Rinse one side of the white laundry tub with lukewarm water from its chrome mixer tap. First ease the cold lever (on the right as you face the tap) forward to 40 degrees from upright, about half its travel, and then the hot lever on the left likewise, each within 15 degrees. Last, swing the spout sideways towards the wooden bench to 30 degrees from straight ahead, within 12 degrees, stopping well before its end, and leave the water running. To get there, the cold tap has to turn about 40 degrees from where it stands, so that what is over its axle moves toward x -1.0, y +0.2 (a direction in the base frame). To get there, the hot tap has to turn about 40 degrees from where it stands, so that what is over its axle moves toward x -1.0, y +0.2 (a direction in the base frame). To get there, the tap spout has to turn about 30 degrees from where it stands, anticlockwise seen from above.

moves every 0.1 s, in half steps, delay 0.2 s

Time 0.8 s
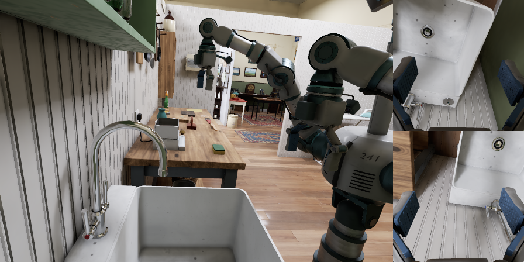C516 R511512458500600500528500404096e585491450 L568538352500600500528500404096e620515300

B505501494
B503501496
hold
hold
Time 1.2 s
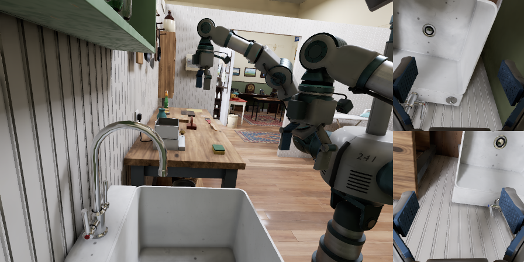C516 R510512460500600500526500403096e583490450 L564537353500600500526500403096e614515299

B501500499
hold
B502501498
B502501497
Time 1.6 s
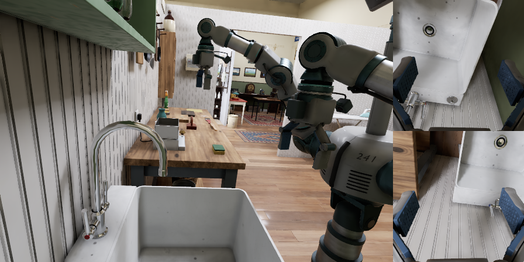C516 R510511460500600500526500403096e583490450 L564537353500600500526500403096e614515299

B502501497
B503501497
B504501496
B503501496
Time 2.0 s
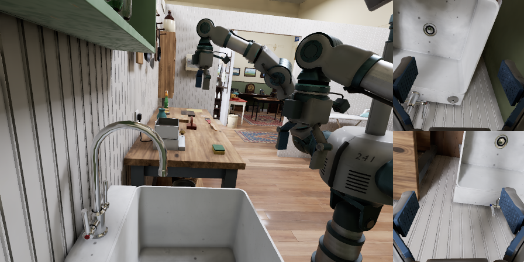C516 R510512461500600500525500403096e583491450 L562537353500600500525500403096e612515299

B503501496
B504501495
B505501495
B505501495
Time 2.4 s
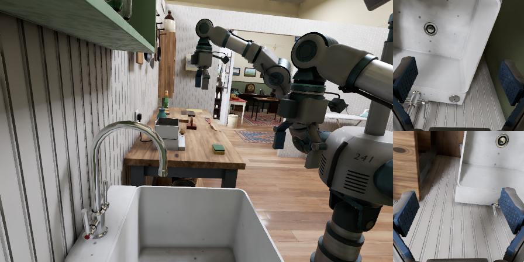C516 R509512462500600500524500403096e582491450 L560537353500600500524500403096e609515299

B505502494
B505502494
B500500500
hold
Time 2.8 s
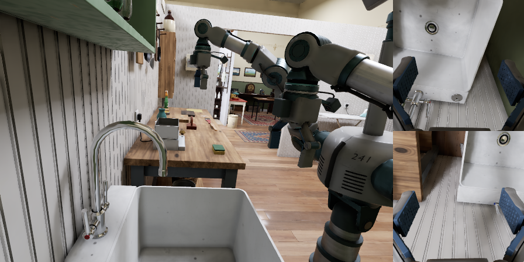C516 R508512463500600500522500402096e580491450 L557537354500600499522500402096e606515299

hold
hold
hold
hold
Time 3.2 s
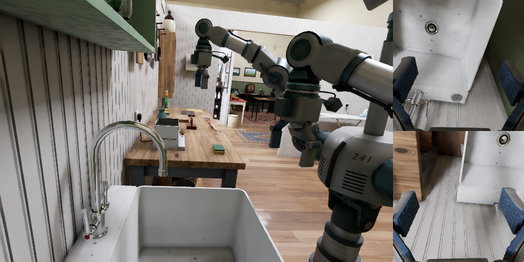C516 R508511463500600500522500403096e581490450 L558537354500600499522500403096e606515299

hold
hold
hold
hold
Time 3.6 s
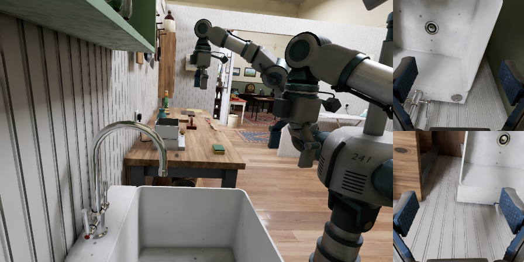C516 R508511463500600500522500403096e580491450 L558537354500600500522500403096e606515299

hold
hold
hold
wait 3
B499500501
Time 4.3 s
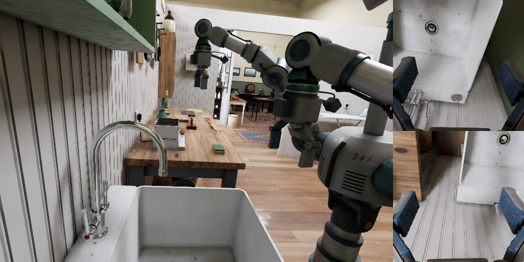C516 R508511463500600500522500403096e580490450 L558537354500600500522500403096e606515299

B497499504
B495498506
B495498505
B500500500
B507497493
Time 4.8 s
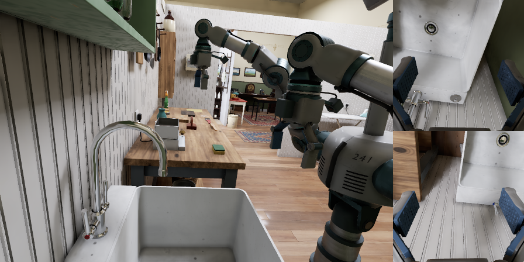C516 R508512462500600500523500403096e581490450 L559537353500600500523500403096e608515299

B515488485
B520479479
B520479479
B513487487
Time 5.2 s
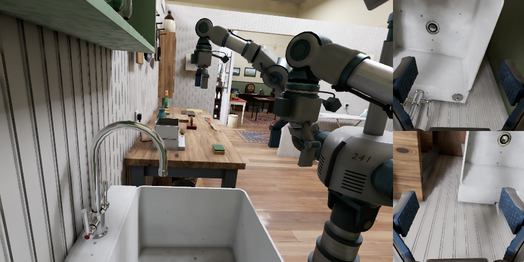C516 R508511464500600501521501402096e579491453 L556537355499600500521500402096e602515301

hold
hold
hold
hold
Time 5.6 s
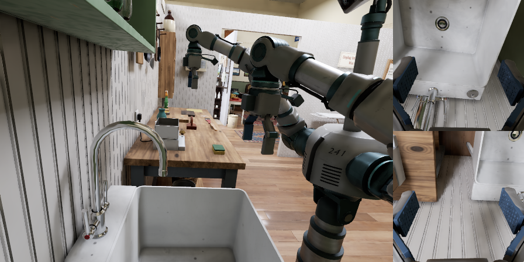C516 R500513481501600499517499401096e574490461 L544537369501600498517498402096e591515309

hold
hold
hold
hold
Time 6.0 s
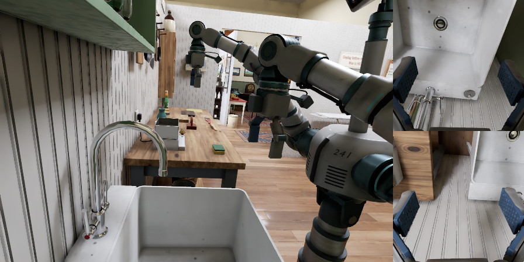C516 R502511475500600501518501402096e574490459 L546538363500600500518500402096e592515307

hold
R492514489496496507486 L485508498500500509486e503498499
R479532472490492513472e505504466 L464522494500502516472e507496495
R469550457488490518500e501514445 L444534490499502522500e498508495
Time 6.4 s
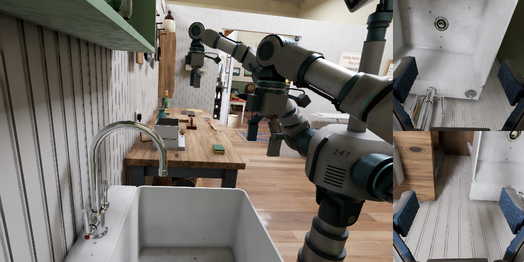C516 R502511477500600500517500402096e574490461 L546537366500600499517499402096e591515308

R457564449485488524474e496522438 L427542487499502527476e490522494
R450570445484486525500 L420548488500502530500e485528494
R449568444486488524480 L418546491500502530480
R453568444486488524500 L420546492500500530500
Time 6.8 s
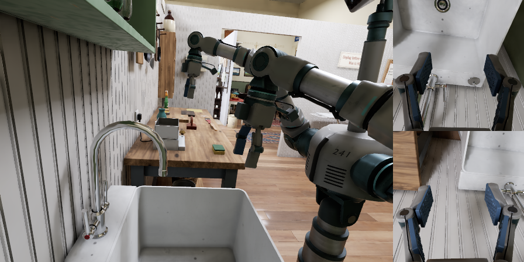C516 R495522469488599490525494403060e575492450 L535545364485599499516501401060e592516307

R453568444484486525500 L420546492500500530500
R451568443484486525500 L420544492500502530500
R450568445484488525500 L419544494499502531500
R451568443484488525500e480518498 L418544496499502531500
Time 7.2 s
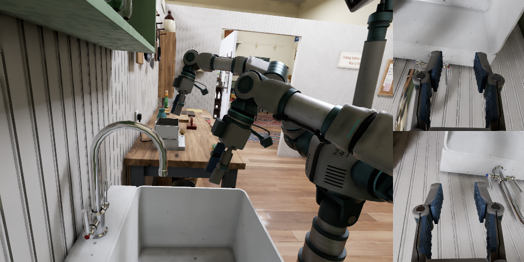C516 R483538456472593478536489407040e575495443 L516555362465594499515505401040e588523306

R451566443485486524500e474524502 L418544496500502530500
R451564443485486524500e466538490 L418544496500502530500
R452566442482488524500e463544489 L418542496499502531500
R452564439482488524500e459552487 L415540496499502531500
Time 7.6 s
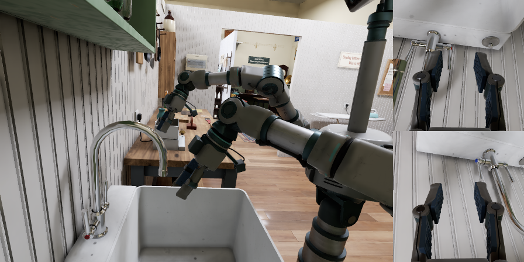C516 R472553444459584464547486413040e572499441 L498565361447585500512507401040e584530306

R452562439484486525500e456558492 L417538497500502530500
R450560438484486525500e455568491 L418538500500502530500
R450558438484486525500e453578490 L417538502500502530500
R450556433484488525500e453590485 L416534504499502531500
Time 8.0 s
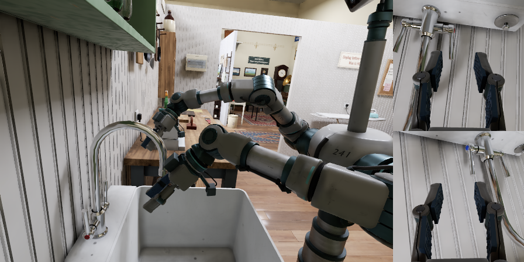C516 R461568431450571451558485420040e564509438 L479575360430572500509509401040e579538309

R451554432482488524500e456596494 L416532504499502531500
R457542437481486526500e459596500 L426526505500502530500
R463532447484486525500e465592506 L437518506498502529500
R477520460486490522500e472572510 L455508507498502524500
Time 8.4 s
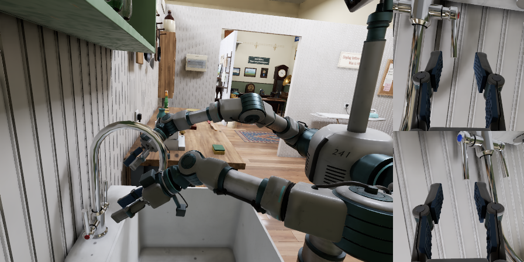C516 R449581417444555438568487428040e555526435 L460583361417556501506510401040e573548316

R488510473489494517500 L474504506499502518500
R495500488 L489498503500500512500
R502498497498498503500
L502496501
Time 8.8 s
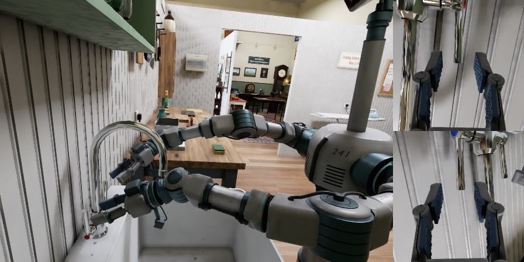C516 R442587408442540429575491434040e551539436 L449586362409542502503510401040e569555322

hold
hold
hold
L503494502
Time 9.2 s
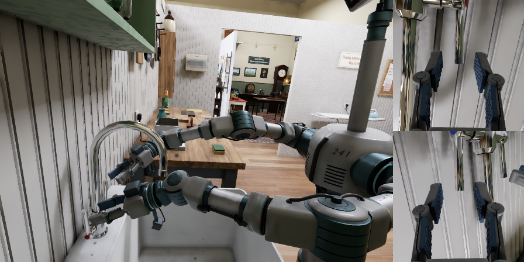C516 R442587407442539428575492435040e550540436 L448587362408540502503511401040e569556322

R505494503 L505492503
hold
R506494501
hold
hold
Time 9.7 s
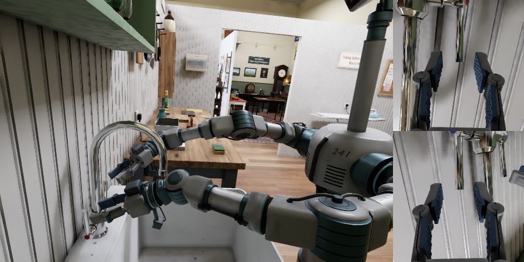C516 R442587407442539428575492435040e550540436 L449586362408540502503511401040e569556322

R493504487498508499500 L488502500
R481512473498516499500 L470508500
R476516469498518499500 L463514500
R478516470498518499500 L465512501
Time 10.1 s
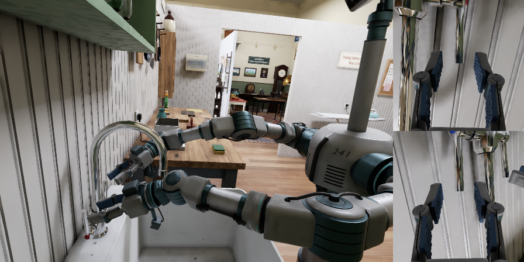C516 R441587405440539430573491432040e551540435 L446587362408540502503511401040e568556323

R484510475500514500500e497544494 L474508502
R492506482500510500468 L484502500
R497504489500508500500 L496500500
R498500495 L502496501
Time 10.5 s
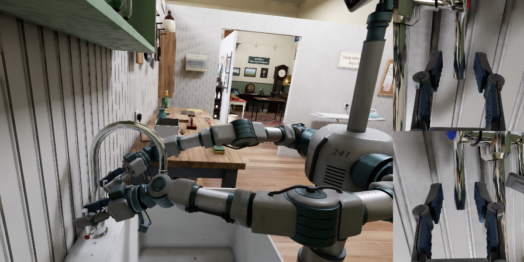C516 R435591399433539437565491425039e551547433 L439590362408540502503511401040e565559333

R505498498501502503500
R509498500502498505500
R516498500507492513500
R525498500513486521500
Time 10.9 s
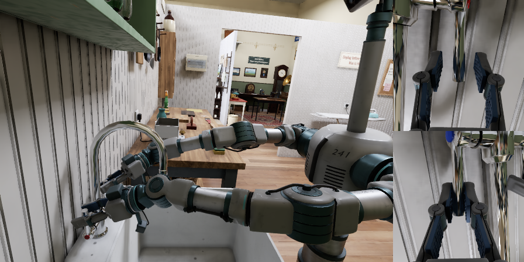C516 R434592398431539439563491423012e551549432 L438590362408540502503511401040e564559336

R530502500518484526500
R530504500521482528500e506500494
R530506499523482529500e497496501
R528506499523482529500e496500503
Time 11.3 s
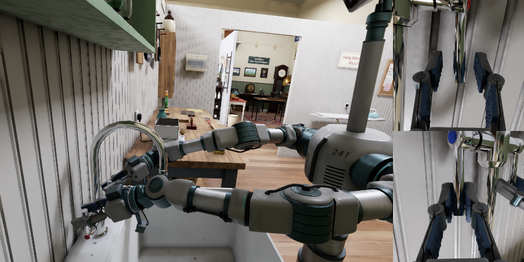C516 R438592398431533436570508429013e553548429 L437590362408540502503511401040e564559336

R524508497523484529500e498502503
R523508496523486529500e498502503
R521508496521488528500e494508503
R516508495519490524500e494512503
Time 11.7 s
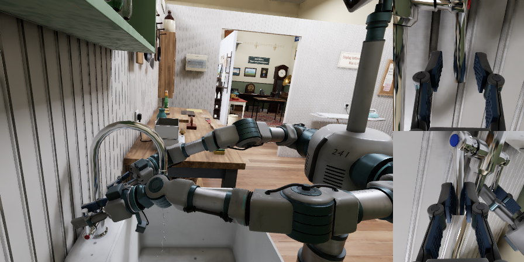C516 R442593399432528432573529439014e554545428 L437590362408540502503511401040e564559336

R509504496513494514500
hold
hold
hold
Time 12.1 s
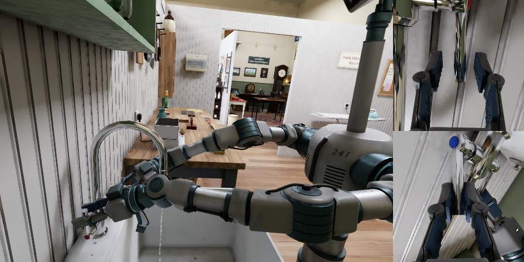C516 R445595399434526430572547449013e554545428 L438590362408540502503511401040e564559336

hold
L508500498
hold
hold
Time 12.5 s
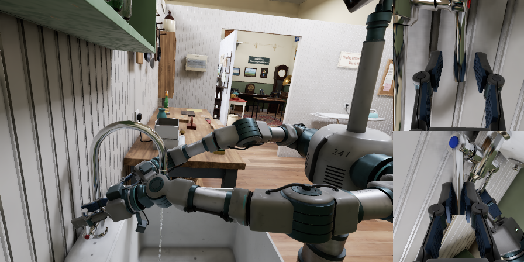C516 R445595399434526430572547449013e554545428 L438590362408540502503511401040e564559336

hold
R505498498501502503527 L503498499500500500467
R508496502502500501500 L500498500
R521490516501494498500 L504498500
